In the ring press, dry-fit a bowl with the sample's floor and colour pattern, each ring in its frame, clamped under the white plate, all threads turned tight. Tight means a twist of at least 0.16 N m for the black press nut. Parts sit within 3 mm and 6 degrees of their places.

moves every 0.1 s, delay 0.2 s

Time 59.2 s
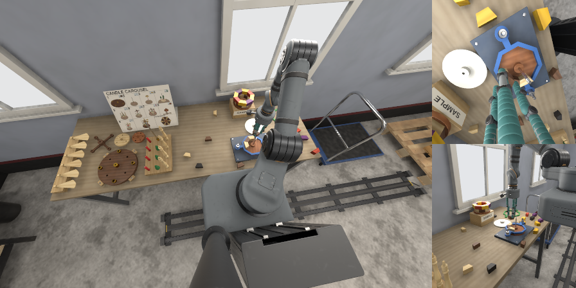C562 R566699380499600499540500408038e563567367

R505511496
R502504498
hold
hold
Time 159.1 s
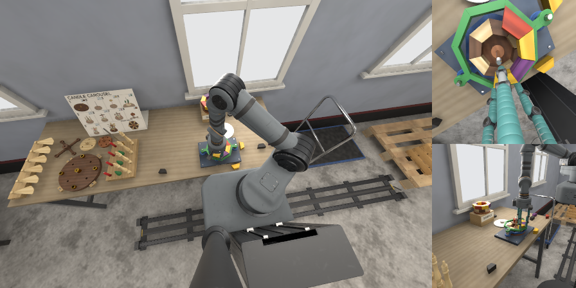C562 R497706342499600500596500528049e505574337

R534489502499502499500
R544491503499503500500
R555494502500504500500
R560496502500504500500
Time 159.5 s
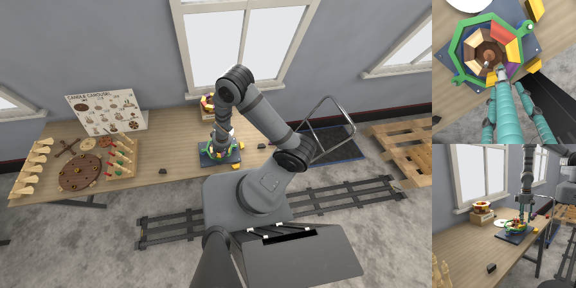C562 R506700342500600500596500527053e513568337

R561499504500505500500
R562501504500506500500
R562502503499506500500
R561503503499506499500
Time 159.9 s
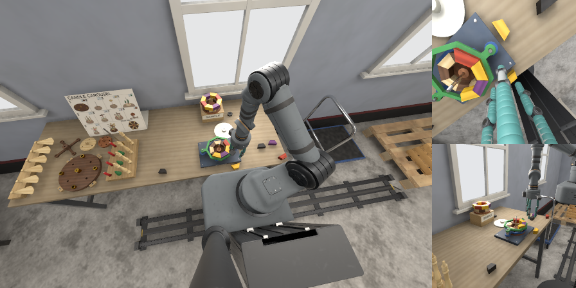C562 R531698344500600500598500520053e536566337

R561504504500506499500
R561505504501506500500
R561507503500506500500
R560510505500506499500
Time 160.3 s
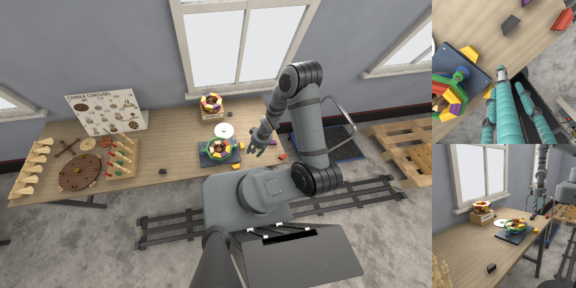C562 R558699345500600499599500512053e560567340

R559511506500506499500
R559512505500506500500
R556514505501505500500
R550516508501503500500
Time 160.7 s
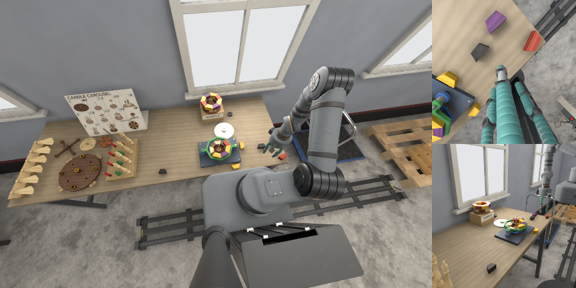C562 R585704347500600499600500503053e584571339

R540517507500502500500
R529516505500502500500
R519516504
R511515504501501500500
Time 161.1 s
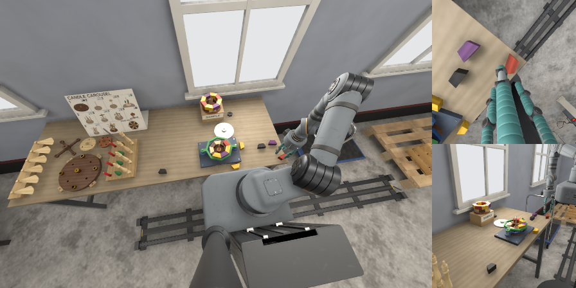C562 R604710347500600499600500498053e603579341

R506509503
hold
hold
hold
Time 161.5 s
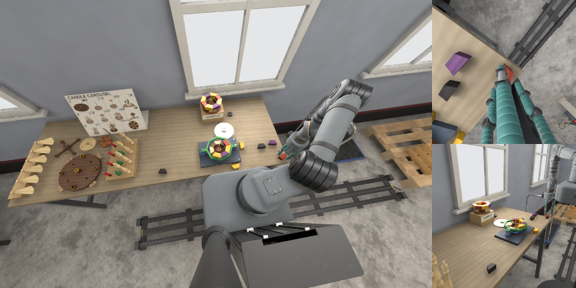C562 R612717348499600499600501496053e608585342

R500508501
R500516502
R499517501
R499511500500500499460
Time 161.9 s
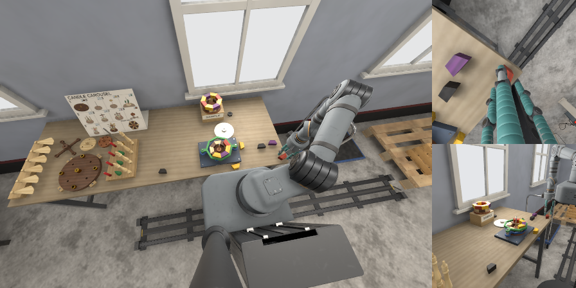C562 R612718349500600500600500496053e609586343

R500505500501499499460
R500501500501500500460
R500500500500500500460
R500500501500500500490
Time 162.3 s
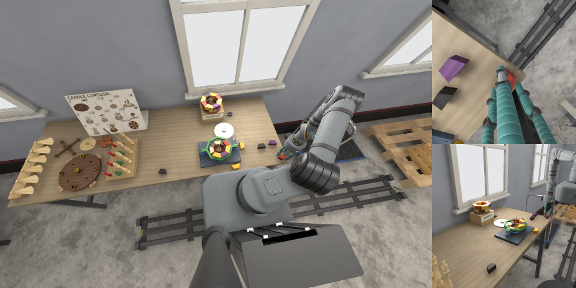C562 R612723349500600500600500497047e608591343

R500500500500500500490
R500500499500500500490
hold
R500499500
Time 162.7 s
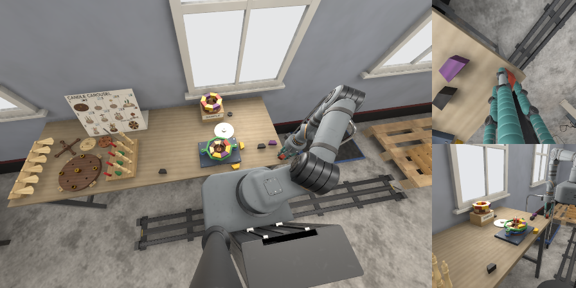C562 R612723349500600500600500497041e609591343

R500493499e498493495
R499486497500499500500e496487493
R495481494500497500500e495483491
R489480492500495500500e490480492
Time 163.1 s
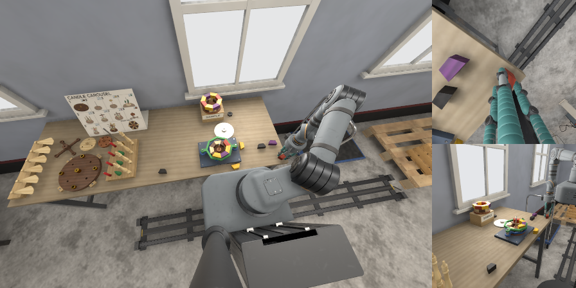C562 R612722349500600500600500497040e608589341

R482480491500494500500e485479493
R475479491499492500500e480478493
R467479491499489500500
R461480491499486500500
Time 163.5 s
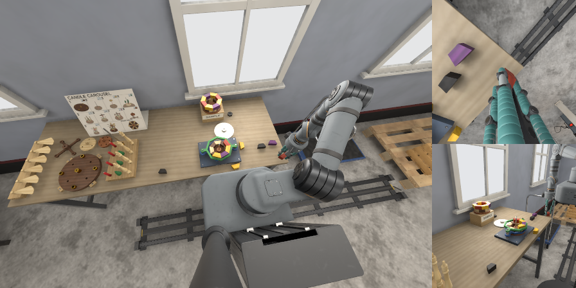C562 R607713346500600501600500503040e603581338

R455482493499484500500
R450484495499482501500
R446485496499479501500
R444486496500476501500
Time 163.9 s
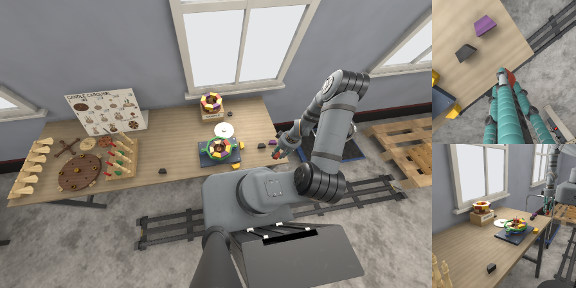C562 R593704343500600501598499520040e589571338

R441488497500475501500
R440490498499474501500
R440492499499474501500
R440493500499474501500
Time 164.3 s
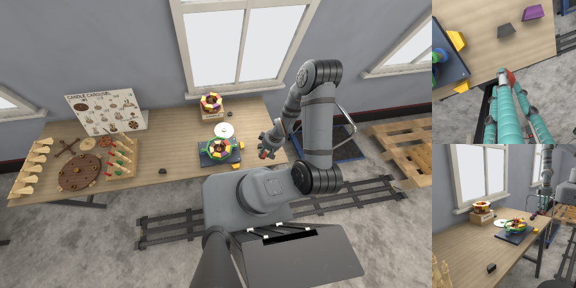C562 R566697341500600501584499555040e566565341

R439494501500474501500
R439495502500474501500
R439496503500475501500
R439498504500476500500
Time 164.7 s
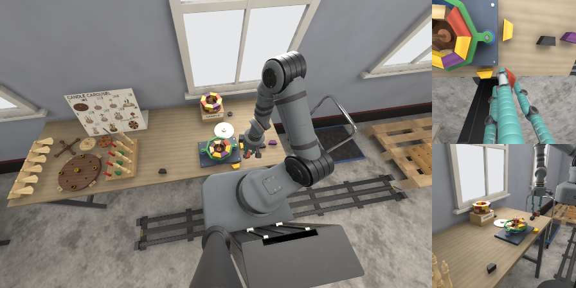C562 R539694341500600500556500583040e539561340

R441500505500478500500
R442501506500480501500
R447502508500484501500
R454504508500487501500
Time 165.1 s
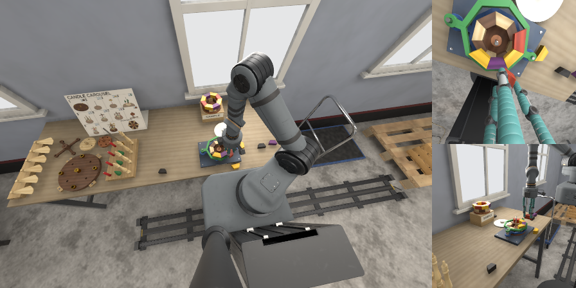C562 R512693342500600500523500597040e518561337

R463507509500490501500
R472508509500493501500
R481509510501496501500
R489509509501498500500
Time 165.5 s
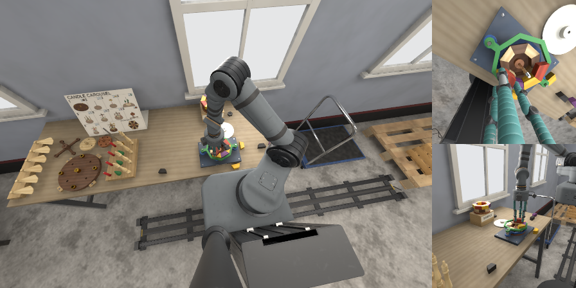C562 R492695346501600499502501600040e505564338

R495506506
Re470494521
R501500500500500501500
Re470492520
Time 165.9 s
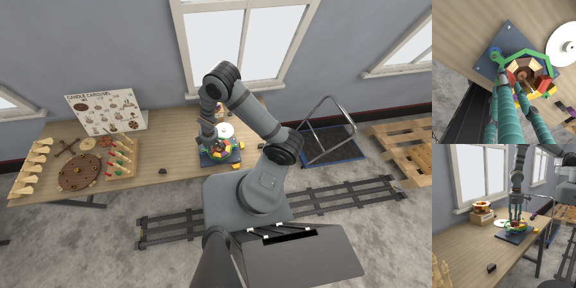C562 R486698349501600500498500600040e501568340

Re469492520
hold
hold
hold
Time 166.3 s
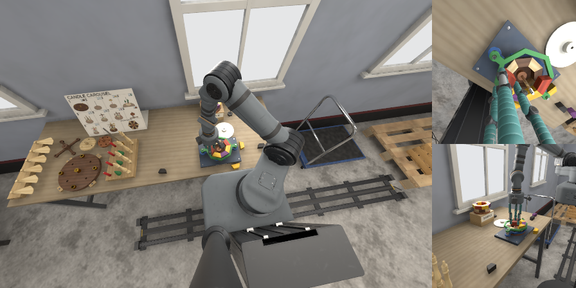C562 R486698349500600500498500600040e501568340

R501500502
R503501504
R503503503
R501505501
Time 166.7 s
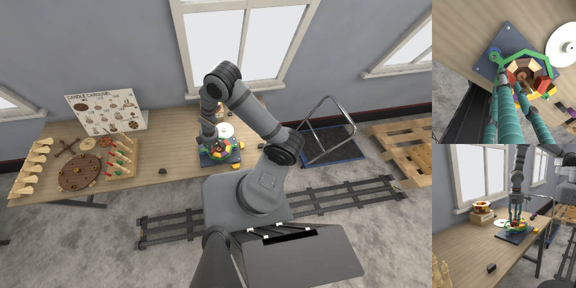C562 R487698350500600500498500600040e501568340

R500505500
R500505500
R500505500
R500504500
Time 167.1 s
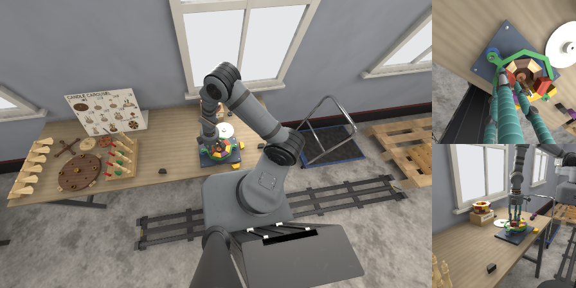C562 R487700350500600500498500600040e501570341

R500504500
R499504500
R499504500
R500504500
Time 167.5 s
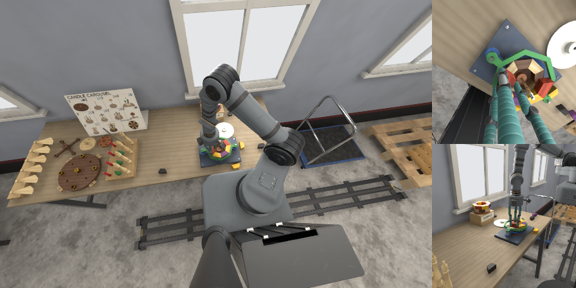C562 R487702350500600500498500600040e500572342

R500504499
R500504499
R499505499
R499505498
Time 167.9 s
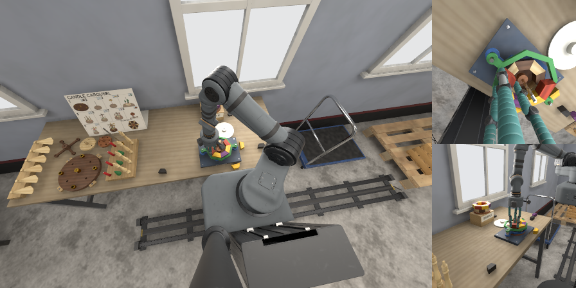C562 R487704350500600500498500600040e500573342

R499505498
R500504499
R500502500
R500501500
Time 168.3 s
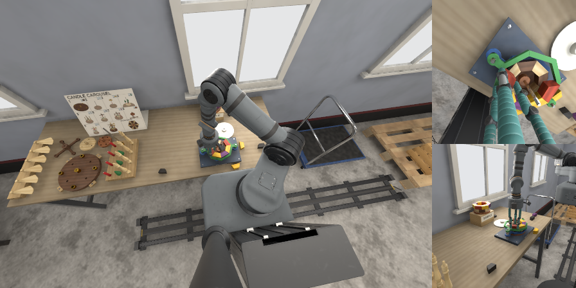C562 R487706350500600500498500600040e499575342

hold
hold
R500500500500499500510
R500500500500499500509
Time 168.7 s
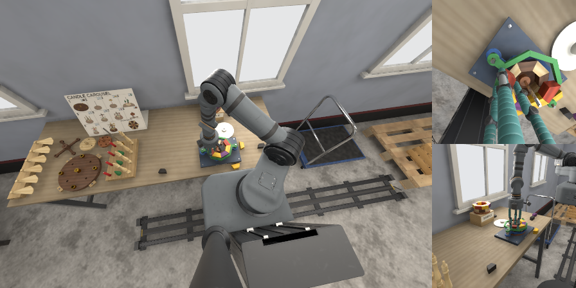C562 R487707350500600500498500600040e498576342

R500500500500500500500
hold
R500497500
R500487500
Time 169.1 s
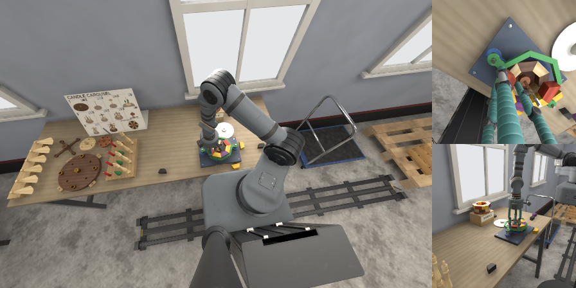C562 R487707349500600500497500600049e498576342

R501478500
R505475498
R512477495500499499504
R523482491500497500500
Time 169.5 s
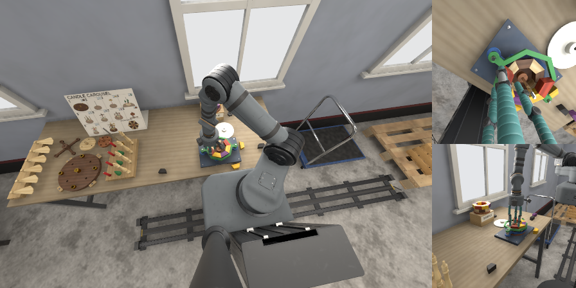C562 R487700349499600500497500600049e500571341

R533489486500496500500
R543497482500495500500
R548505481499493499500
R548512481499493499500
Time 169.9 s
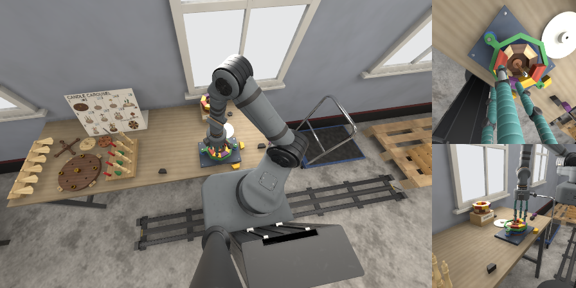C562 R496694346500600500494500600054e508563338

R544517482500493500500
R540521483500494500500
R535525485499495499500
R527528488499496499500
